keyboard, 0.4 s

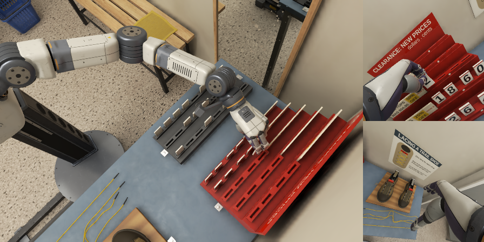R -479 484 -64, 0 100 0, 56 0 -83, 96, tips 15 -12 123, 21 106 124, 4 106 125, -13 107 122, -28 104 102. L 118 818 235, 25 91 -34, -54 42 73, 0, tips 19 -60 115, 23 -73 128, 4 -68 129, -9 -33 67, -20 -33 62. Base. Camera 990, -12 92 36, 99 13 0

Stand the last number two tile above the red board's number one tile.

L> d16 f8 s8
